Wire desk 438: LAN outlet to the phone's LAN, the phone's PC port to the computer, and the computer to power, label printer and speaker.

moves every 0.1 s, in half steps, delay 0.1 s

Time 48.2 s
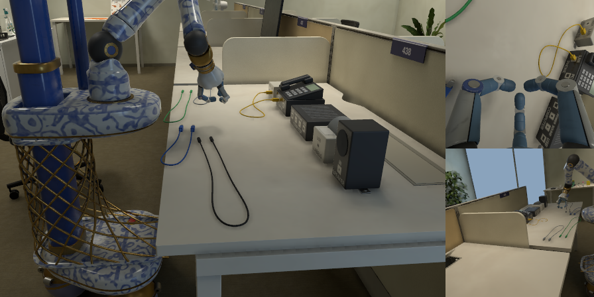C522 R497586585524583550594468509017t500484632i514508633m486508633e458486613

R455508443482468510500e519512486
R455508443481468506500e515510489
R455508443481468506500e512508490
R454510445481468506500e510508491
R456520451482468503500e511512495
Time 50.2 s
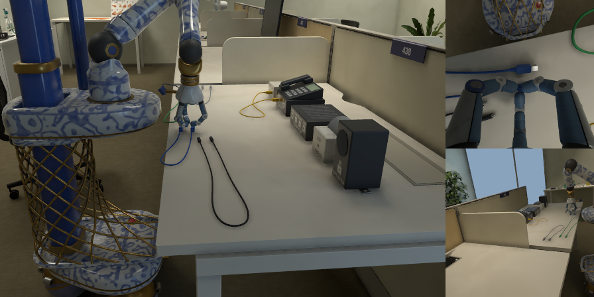C522 R473604565494599508556496583011t500486633i512506632m489507632e460494622

R504508501
R508504500
R513502500
R516500499m497502503
R518502499502506501500m496502503
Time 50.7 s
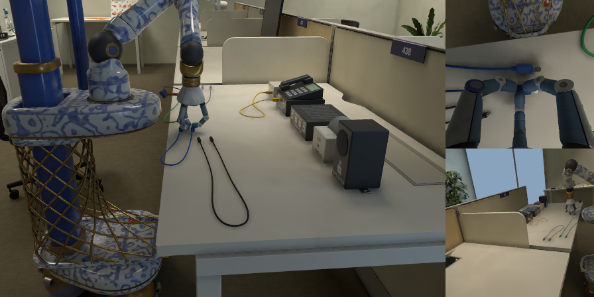C522 R475606565495600505551499586010t500486633i512507633m490506631e459494624

R520502496505514503500t500497500i502502500m494503503
R517504495509522503500i502503500m493504503e526516482
R512506492516528504500m493503503e534516467
R506506494520532502500i501501500m499501500e532508455
R501504496521532502500m501499499e529504449
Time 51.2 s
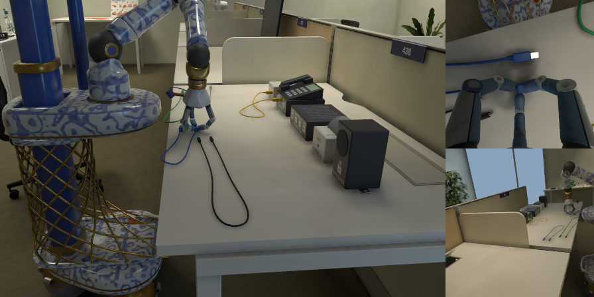C522 R479607565493599513564494577019t500483633i514509633m484509634e465498619

R499504496523532501500
R497504497526530503500
R497504497526528503500
R498504499527526500500m501500500
R496504499529524499500i500500501e524516436
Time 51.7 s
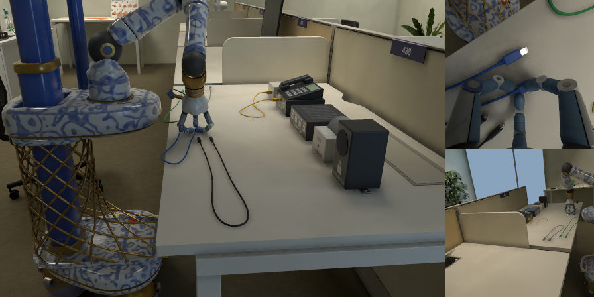C522 R479608564498593536583482552019t500483633i515509632m484509633e472499604

R496506499529522499500t500503500i498499501
R498504501518512499500t500505500i496498501
R498504501t500505500i499500500
R500506500t500505500
R500506500500500500500t500505500i500500499
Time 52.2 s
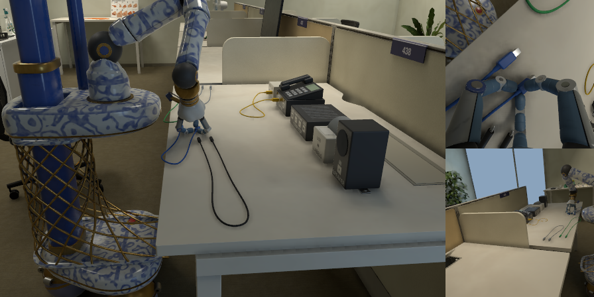C522 R478608565505585553590473535015t500487633i514508633m485510633e476501592

R500506500t500505500
Rt500500499
R500506500t500502497i495496497m504495497
hold
Rt500502499i495497498
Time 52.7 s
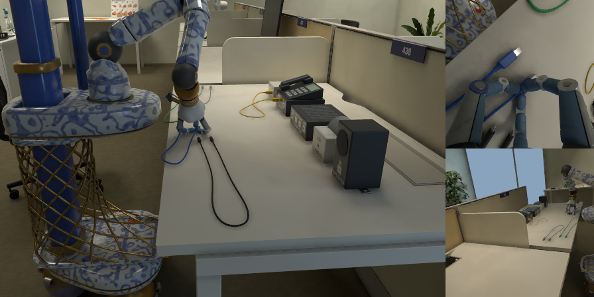C522 R478608564506585553590473534012t500491632i515508631m487510632e477502591

hold
Ri497499500
R499502502
R501494502
R501486502i498500501
R501478502t500503499i497499499m503498499
R502474501502500499500t500503498i497498498m503498498
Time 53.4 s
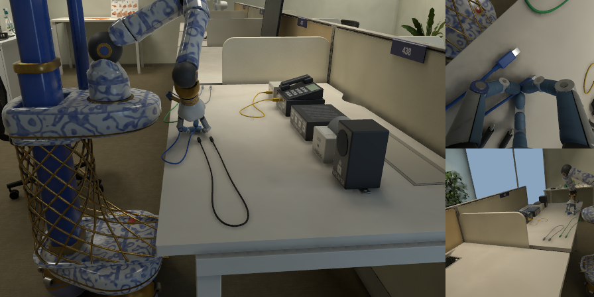C522 R479607565505585553590473534007t500492632i511507631m489507631e476500592

R507466504506500500500t500504498i496497498m504497498e491486505
R510460505506498500500t500505497m505496497
R511456507508498500500i497498498m506496496
R511460507508500500500t500506496i496498498m507495496
R507476504t500507496i496497498m508494495
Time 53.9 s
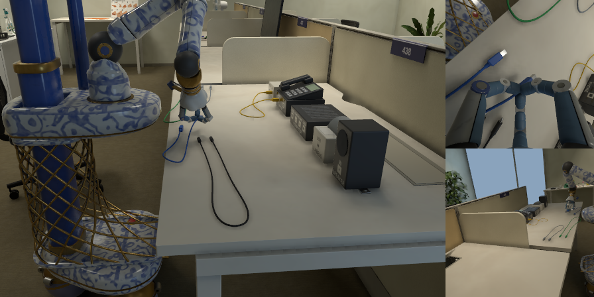C522 R480597566505582557590471534003t500493632i508505629m489507631e472495593

R503492503502500499500
Rt500507495i495497497
hold
R502500501502502499500
R515496516504512499500
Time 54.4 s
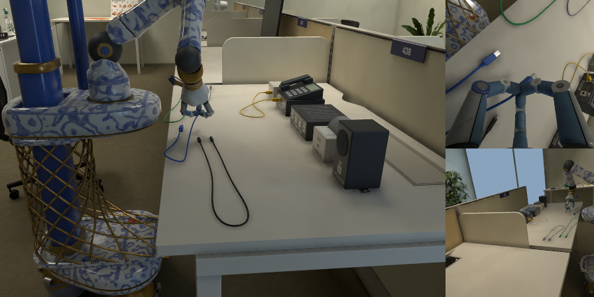C522 R481594567506581559590470533002t500494633i507505630m490507632e471493593

R532492530504522501500e491492524
R543488543504530501500e485488534
R549488550506534498500t500508494i495496496m509493493e479484536
R551490551508536498500e478482536
R554490553506538498500t500509493i493496495m510492492e474482537
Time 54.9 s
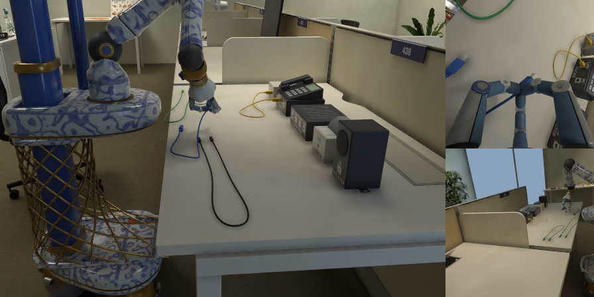C522 R489592574516579559594469515002t500494633i507505630m490507632e468490599

R554492553506538498500t500510493i492495494m511492491e471482542
R554494555505538496500m512491491
R554496555503538497500
R554498555504538499500t500511492i492494493
R555502556502538499500
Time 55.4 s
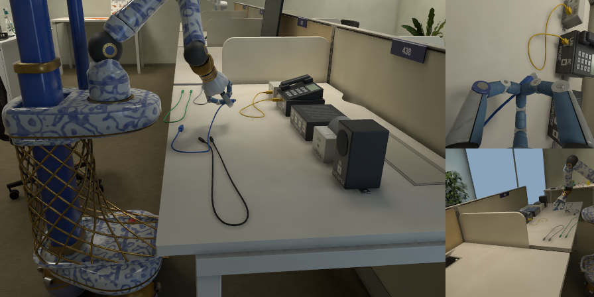C522 R506590590540575552592468477002t500494633i507505630m491508632e459486610

R557504558499538498500e465500557
R558510560498538501500
R560516559499538502500
R562518559499538502500
R560522559497536503500
